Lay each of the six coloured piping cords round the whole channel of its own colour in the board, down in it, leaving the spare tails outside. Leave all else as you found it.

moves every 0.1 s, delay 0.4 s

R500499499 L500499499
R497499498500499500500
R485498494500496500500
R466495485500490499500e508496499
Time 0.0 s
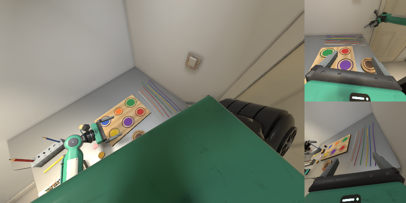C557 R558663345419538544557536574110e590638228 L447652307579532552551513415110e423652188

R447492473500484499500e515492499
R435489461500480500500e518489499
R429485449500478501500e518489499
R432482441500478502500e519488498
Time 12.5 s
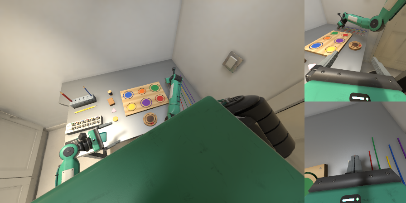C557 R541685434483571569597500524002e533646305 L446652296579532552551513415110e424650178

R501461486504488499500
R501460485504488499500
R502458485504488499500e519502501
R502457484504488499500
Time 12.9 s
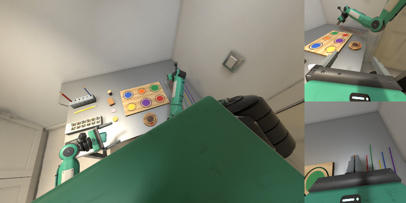C557 R542669432478569569594496534002e536648304 L446652296579532552551513415110e424650177

R502457484504488499500
R501455485505488499500
R500454487505488499500
R499454487504488499500
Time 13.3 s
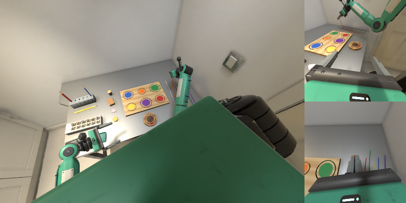C557 R542653426468565569587492549002e542649303 L446652296579532552551513415110e424650177

R500454489504488499500e518492518
R500455488504488500500
R502460481504489501500
R503466472503490502500
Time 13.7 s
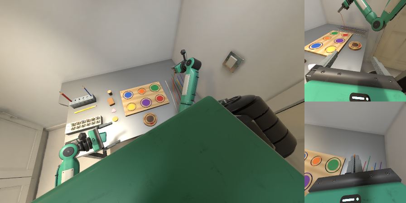C557 R542634420458562566577487562002e549648305 L446652296579532552551513415110e424650177

R504468470502491502500
R504467472502491502500e520496505
R504468474501491502500e536493504
R503471474500491501500e547491502
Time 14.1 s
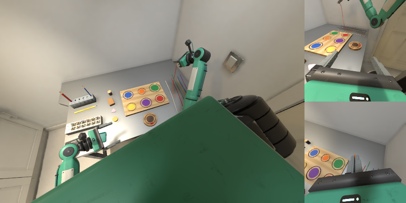C557 R542616414447558562566482573002e555645312 L446652296579532552551513415110e423650177

R500473473500491501500e548490500
R495476473500491501500e545488499
R487480480500490501500e535487503
R480486490500490500500e517489509
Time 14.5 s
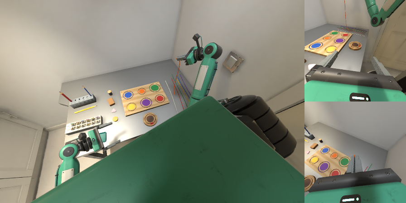C557 R544603403438555556557481580002e564643313 L446652296579532552551513415110e424650177

R475494495499491500500e500494510
R470499496499491500500e492498508
R465501494500491500500
R460501493501491500500
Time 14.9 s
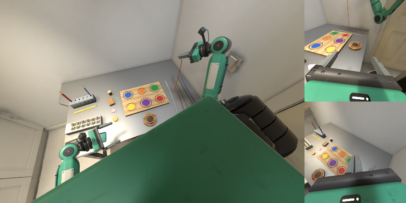C557 R542593393431555548546481587002e582639313 L446652296579532552551513415110e423650178

R455500493500491501500
R451499493500492501500
R449499493500492500500
R449499492500491500500
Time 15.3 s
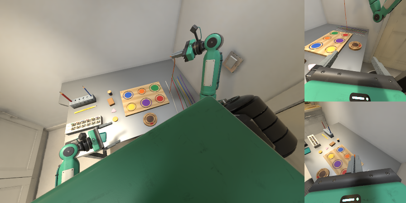C557 R530593391426555538534482592002e580637317 L446652296579532552551513415110e424650177

R450499493500491500500
R451498493500491501500
R454498493500491501500
R458499493501491500500
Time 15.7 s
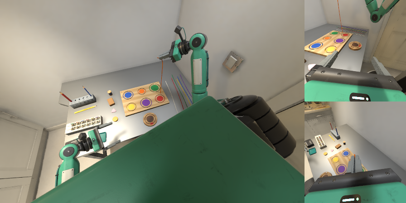C557 R507593389421555527520482596002e570636323 L446652296579532552551513415110e424650177

R464499494501491500500
R469499494500492500500
R475499495
R479499497500498500500
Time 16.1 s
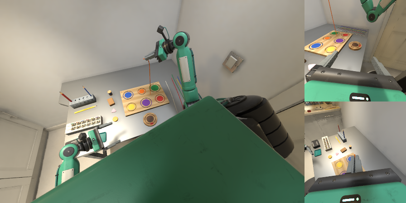C557 R489593387418555517509483598002e562635327 L446652296579532552551513415110e424650177

R484499498
R490499500
R500504509
R510508519
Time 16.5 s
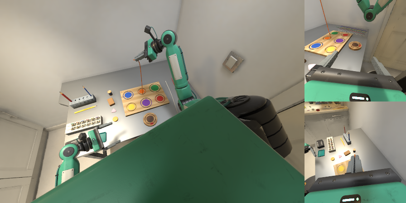C557 R475593385417555509498482598002e554633330 L446652296579532552551513415110e424650177

R517511525
R519511526
R521510527
R522509527
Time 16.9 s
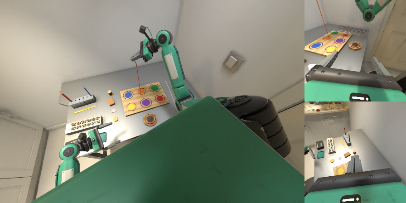C557 R471594387417555508498482598002e551632331 L447652296579532552551513415110e424650177

R522508526
R521507524
R517503519
R513501515
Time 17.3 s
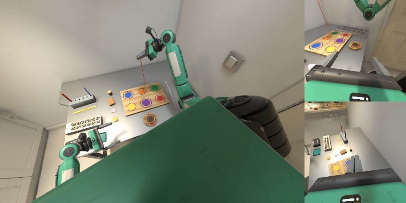C557 R478599398417555508498482598002e556631333 L446652296579532552551513415110e424650177

R507499512
R501498512
R494498514
R488500515
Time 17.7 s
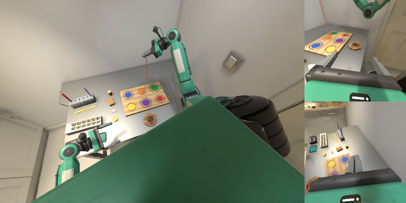C557 R487602408417555508498482598002e559628335 L446652296579532552551513415110e424650177

R481500513
R476501508
R470500498
R468500490
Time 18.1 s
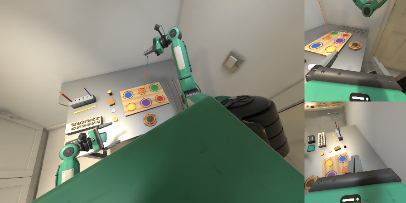C557 R487602414417555508498482598002e559625339 L446652296579532552551513415110e424650177

R469500487
R475501492
R484502504
R493503516
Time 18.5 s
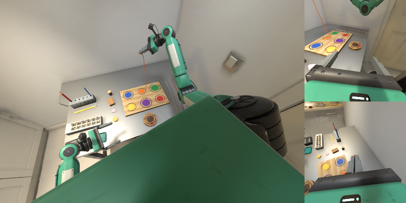C557 R478603418417555508498482598002e553623341 L446652296579532552551513415110e424650177

R499501513
R500500504
R501498499
hold
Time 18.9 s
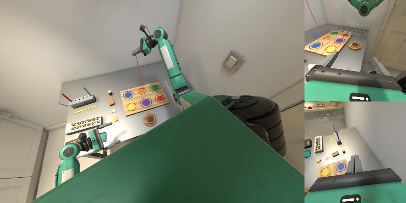C557 R467604416417555508498482598002e547623341 L447652296579532553551513415110e424650177

hold
hold
hold
R498501498
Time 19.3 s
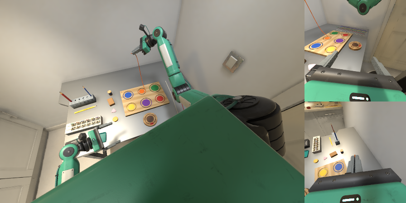C557 R467604420417555508498482598002e545621342 L446652296579532552551513415110e424650177

R496502497
R493504497
R491504497
R489503495
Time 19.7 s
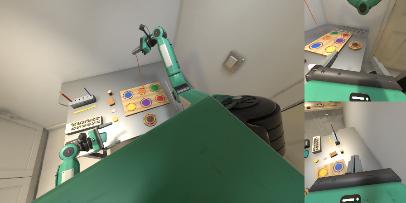C557 R467604420417555508498482598002e546621342 L446652296579532552551513415110e424650177

R488502492
R487502489
R488502486
R490501483499500500500
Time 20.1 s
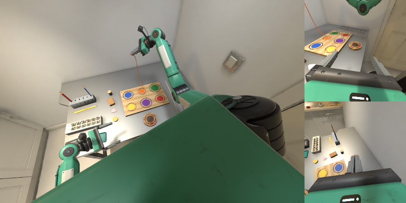C557 R464606419417555508498482598002e544622342 L446652296579532552551513415110e424650177

R493501481
R495501480
R495503480
R492505482
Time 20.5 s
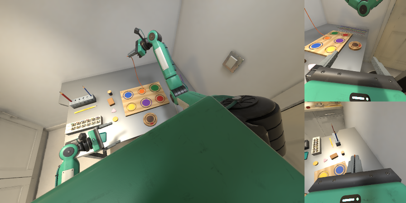C557 R459607416417555508498482598002e542624340 L447652296579532552551513415110e424650177

R490508483500499499500
R490510481
R492511476
R497511465
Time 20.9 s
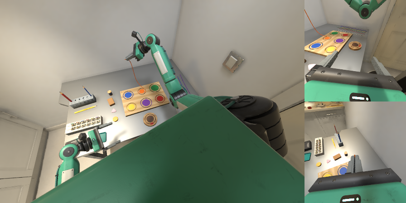C557 R456608408417555508498483599002e541628336 L447652296579532552551513415110e424650177

R503511457499500500500
R510511454
R515511457
R520513466
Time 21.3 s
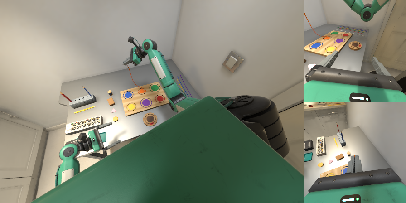C557 R452613400418556507497483599002e541632331 L447652296579532552551513415110e424650177

R523514476499499499500
R527515484498499498500
R529515489
R531515494499500499500
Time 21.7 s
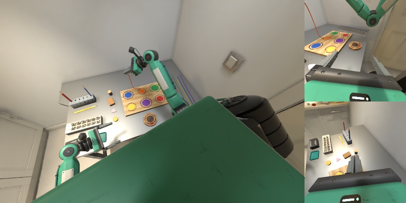C557 R455618383418556507497484599002e546641319 L447652296579532552551513415110e424650177

R532514499499499499500
R530512506499499498500
R527511513
R523510518499500499500
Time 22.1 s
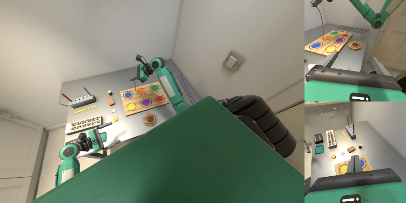C557 R465624375419558506497485599002e556646310 L446652296579532552551513415110e424650177

R520510521499500498500
R516510522499500498500
R513511524
R510513525499500499500
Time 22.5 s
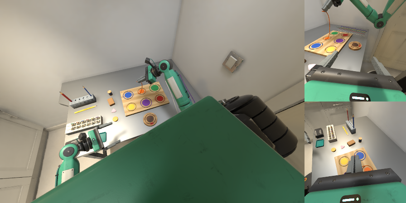C557 R478630377420559504495486599002e565646308 L446652296579532552551513415110e424650177

R507514525499500498500
R503514525
R499515525500500498500
R495515525499500498500
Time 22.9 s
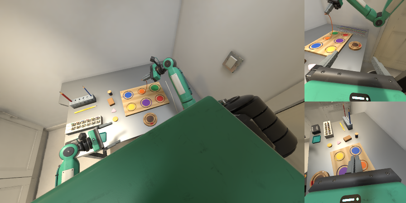C557 R485635387421561503495488599002e568643312 L446652296579532552551513415110e424650177

R492515525
R486515523499500499500
R482515521
R479514517500500498500
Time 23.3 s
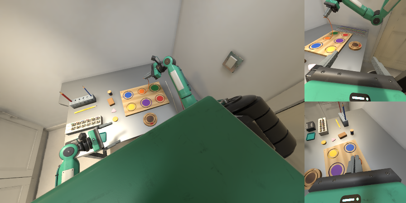C557 R486641398422562502494490599002e566640318 L446652296579532552551513415110e424650177

R476514513500500498500
R474513509499500498500
R473514505
R472515500499500499500
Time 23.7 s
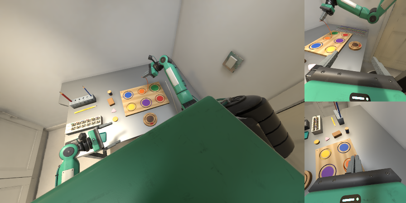C557 R481648408423564500494492599002e559637325 L446652296579532552551513415110e424650177

R472517494499500499500
R474516489500500498500
R476516485500500498500
R481517483499500499500
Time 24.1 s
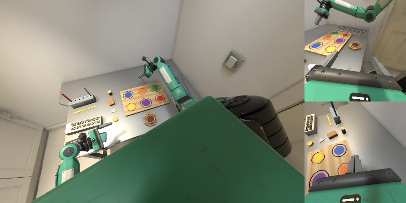C557 R471655413424566499493494600002e550634330 L446652296579532552551513415110e424650177

R485517482499500499500
R489516482499500499500
R492515483499499499500
R495516482498499498500
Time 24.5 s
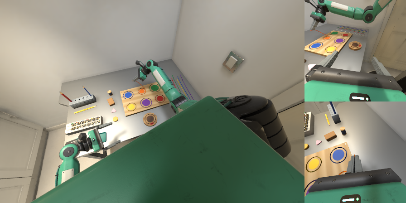C557 R459662409426567498492495600002e543635328 L447652296579532552551513415110e424650177

R497515484
R499513492499500498500
R500511500499499498500
R499507508
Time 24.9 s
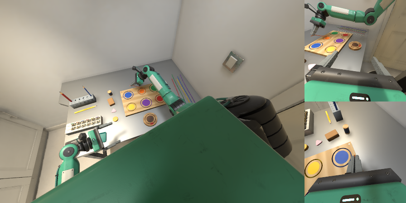C557 R454669402427568496492497600002e541637324 L447652296579532552551513415110e424650177

R499506511499500499500
R498506511
R498507507
R498506503
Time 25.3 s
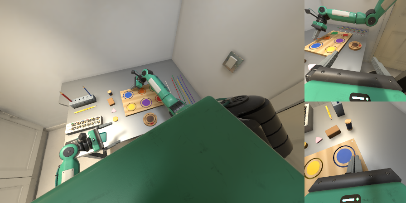C557 R453675399429570494491499600002e540638322 L446652296579532552551513415110e424650177

R499505500
R500503499
hold
hold
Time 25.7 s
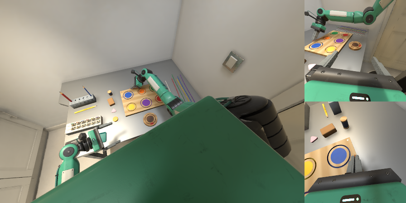C557 R452679403430571493491500600002e537635326 L447652296579532552551513415110e424650177

hold
R501499500500500500513
hold
hold
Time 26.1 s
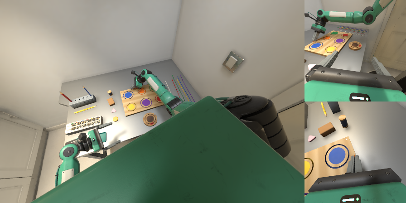C557 R452681403430571493491500600002e536635326 L447652296579532552551513415110e424650177

R500499499
hold
hold
R504490499
R508481500
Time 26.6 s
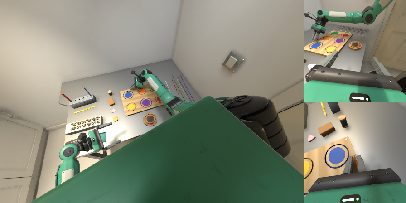C557 R452681403430571493491500600015e536635326 L447652296579532552551513415110e424650177

R515475502500502500500
R521475504500505500500
R529482506500510500500
R535491508500515500500
R539497510500518500500
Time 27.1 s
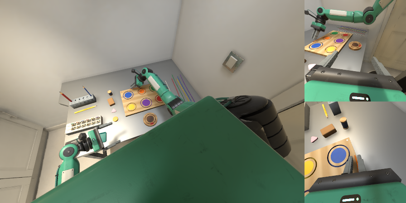C557 R454676404430571494491500600015e538635326 L447652296579532552551513415110e424650177

R540499510500518501500
R540501510500518501500
R541501510500518500500
R541501510500519500500
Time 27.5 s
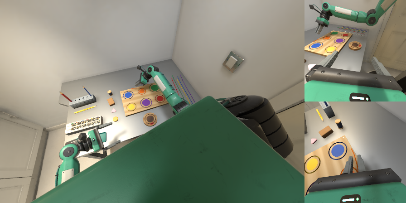C557 R467670407430571506508500600015e547639322 L446652296579532552551513415110e424650177

R541501509500519500500
R541501509500518500500e517507484
R541500510501518500500
R542501510501519500500
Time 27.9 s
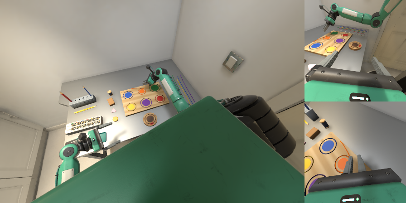C557 R484670411434571524534500594015e555644314 L446652296579532552551513415110e424650177

R542501509500519500500
R542501509500518499500
R542500509500518499500
R543501509500519500500
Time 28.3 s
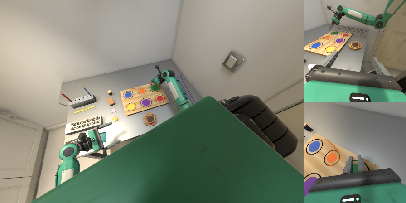C557 R501671416442571541558500581015e562647307 L446652296579532552551513415110e424650177

R543500509501519500500e484506488
R543500509501519500500e469506489
R542500508500519500500e461505493
R541501508500518499500e460502498
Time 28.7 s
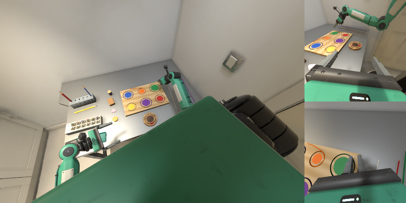C557 R519671419455571555578500563015e564649301 L446652296579532552551513415110e424650177

R538501507500517499500e460499502
R533500506500514499500e465497505
R528500505500512499500e471496507
R521499504500510500500e482496506
